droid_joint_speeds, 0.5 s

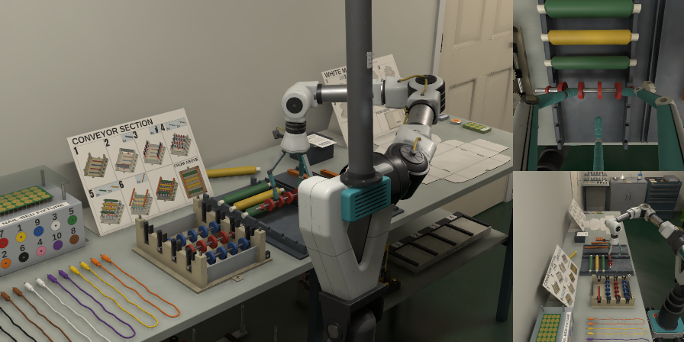R joints 123 64 -119 103 -80 84 -24, 502 -310 93, 1 0 -100, -52 -86 0, 80, tips 0 -50 199, 45 30 200, -30 17 198. Torso joints 276. Base. Camera -913 1143 1033, 68 -62 -39, -68 -74 1

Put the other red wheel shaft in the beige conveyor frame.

[0.02, -0.49, 0.11, -0.17, 0.23, 0.01, 0.28, 0.63, 0.000, 0.000, 0.000, 0.000, 0.000, 0.000, 0.000, 0.000, 0.000, -0.001, 0.000, 0.000, 0.000]
